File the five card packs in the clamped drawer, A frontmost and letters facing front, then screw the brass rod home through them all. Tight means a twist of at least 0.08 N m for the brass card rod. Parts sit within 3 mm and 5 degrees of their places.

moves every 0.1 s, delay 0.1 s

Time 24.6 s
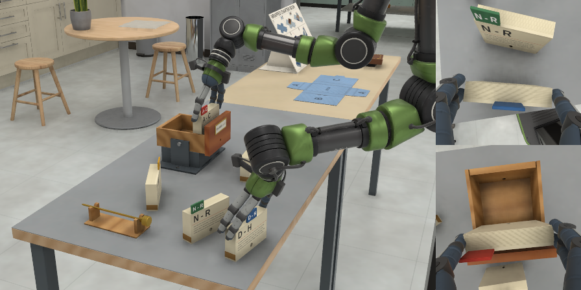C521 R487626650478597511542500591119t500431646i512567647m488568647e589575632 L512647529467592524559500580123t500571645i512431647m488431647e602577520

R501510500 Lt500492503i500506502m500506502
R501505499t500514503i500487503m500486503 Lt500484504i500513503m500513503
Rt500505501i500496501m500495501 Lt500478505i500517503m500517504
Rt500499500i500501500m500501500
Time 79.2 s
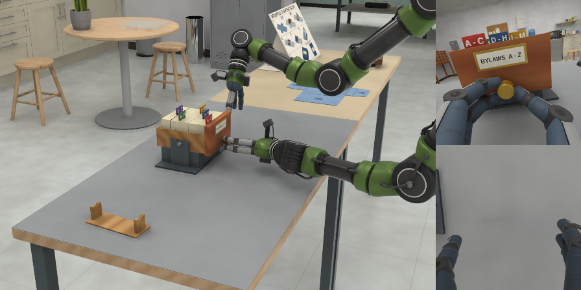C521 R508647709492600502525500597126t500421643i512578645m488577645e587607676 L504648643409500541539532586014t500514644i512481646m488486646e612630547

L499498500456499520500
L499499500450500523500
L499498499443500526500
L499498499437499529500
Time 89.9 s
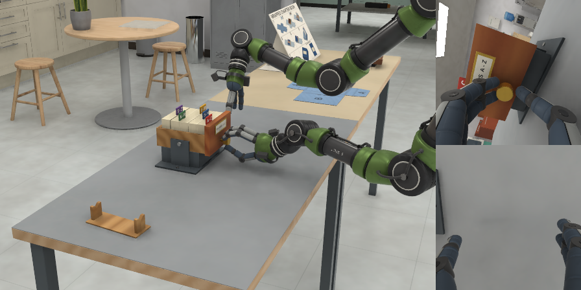C521 R508647709492600502525500597126t500421643i512578645m488577645e587607676 L504648644409500540513594530023t500519645i512479647m488479646e611629553

L501497499555500476500m500503499
L501498498548500479500
L501498498541500482500m500503499
L500498498537500483500m500504499
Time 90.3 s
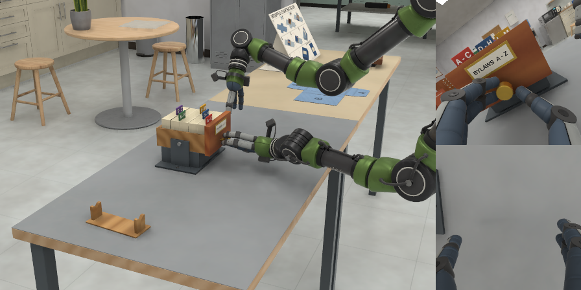C521 R508647709492600502525500597126t500421643i512578645m488577645e587607676 L504647644409500541535551579023t500519645i512479647m488481645e612630548

L500498499536500484500t500497501i500505500m500498501
L501498499535500484500m500497501
L501498498535499485500t500497501i500502500
L501498498535499485500t500499499i500502499m500501500
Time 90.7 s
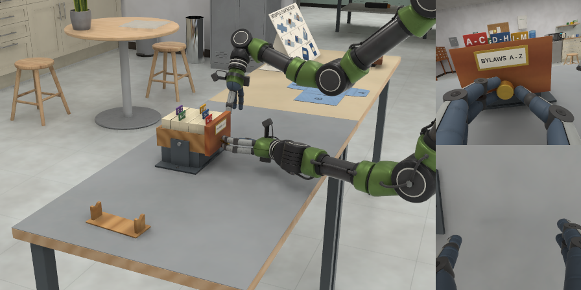C521 R508647709492600502525500597126t500421643i512578645m488577645e587607676 L504647644409500541541517590020t500517646i512481647m488479646e612630548

L500499498530499487500t500496497i500505498m500506499
L500498498521500491500t500492496i500508497m500509498
L500498498507500497500i500508497
L501499499491500504500i500508498
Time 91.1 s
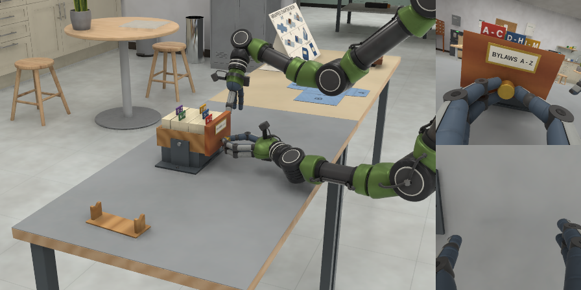C521 R508648710492600502525500597126t500421643i512578645m488577645e587607676 L504647644409500541540484590015t500515644i512482646m488484645e611629548

L501499499478500510500t500495499i500506499m500502500
L501499499471500514500
L501499498467500515500
L501499499466500515500i500507498m500503499
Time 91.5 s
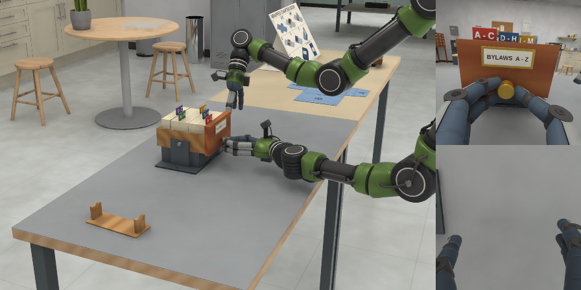C521 R508647709492600502525500597126t500421643i512578645m488577645e587607676 L504647644409500541541508591015t500515644i512481647m488484646e611630548

L500499498465500516500
L500499498465500516500t500493497i500509497m500505498
L500499499463500517500t500492497i500510497m500506498
L501499499457500520500t500491497i500511497m500507498
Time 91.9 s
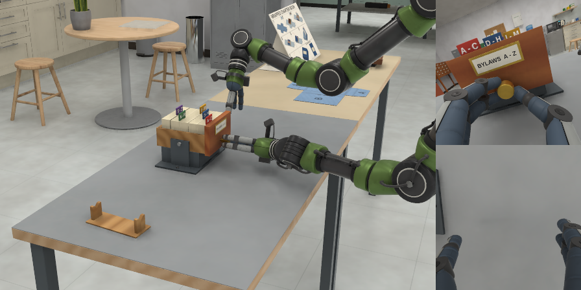C521 R508647709492600502525500597126t500421643i512578645m488577645e587607676 L504647644409500541535551578015t500515644i512481647m488484646e612630548

L501499499450500523500
L500499498443499526500i500511496
L500499498437499529500i500512496m500508497
L500498498432499531500
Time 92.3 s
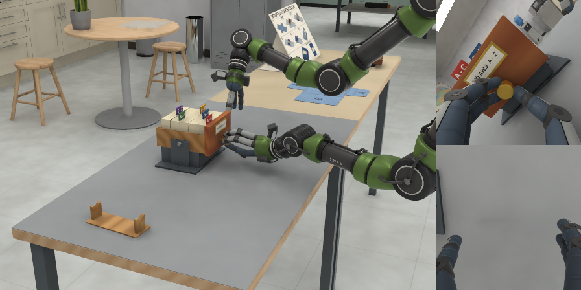C521 R508647709492600502525500597126t500421643i512578645m488577645e587607676 L504648643409499541516592536014t500514644i512481647m488484646e612629551

L500498498430499532500
L501498499429499532500
L501498499430499531500t500493497i500510497m500506498
L501498500446499524500t500497499i500504499m500503499
